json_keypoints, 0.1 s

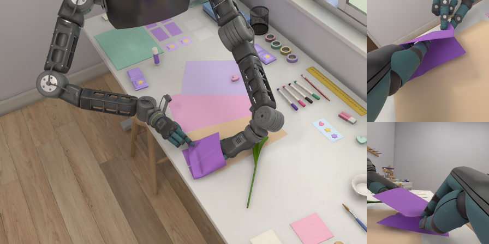R 578 -29 766, 61 56 -56, 75 -17 65, 0, tips 14 39 125, 17 52 126, 6 43 68, -10 41 61. L 653 73 716, -15 -16 -97, -11 98 -15, 31, tips 55 -104 74, 27 -145 95, 4 -154 101, -17 -144 97. Base. Camera 1622 -254 1953, -69 14 -71, 30 95 -11
{"right": {"points": [504.7, -96.3, 832.9, 570.4, -27.5, 759.1, 585.3, -30.8, 772.0], "thumb": [13.6, 38.9, 125.0], "index": [16.5, 51.8, 125.7], "middle": [6.2, 43.4, 68.3], "ring": [-10.1, 41.1, 60.7]}, "left": {"points": [670.8, 92.6, 833.2, 649.8, 98.0, 712.4, 655.6, 48.0, 719.9], "thumb": [55.1, -103.8, 74.1], "index": [26.8, -145.1, 95.2], "middle": [3.7, -154.0, 101.4], "ring": [-17.2, -144.1, 97.4]}, "base": [0.0, 0.0, 0.000]}

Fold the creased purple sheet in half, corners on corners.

{"right": {"points": [506.8, -99.4, 828.9, 571.8, -29.9, 755.0, 587.0, -33.2, 768.2], "thumb": [15.2, 46.8, 122.7], "index": [17.7, 45.6, 123.3], "middle": [6.1, 43.4, 68.9], "ring": [-10.1, 41.1, 61.3]}, "left": {"points": [669.6, 92.1, 830.7, 647.8, 98.9, 710.2, 653.5, 49.9, 716.8], "thumb": [55.2, -103.8, 74.0], "index": [26.8, -145.4, 95.2], "middle": [4.7, -151.0, 104.6], "ring": [-18.1, -143.0, 99.6]}, "base": [0.0, -0.2, 0.000]}
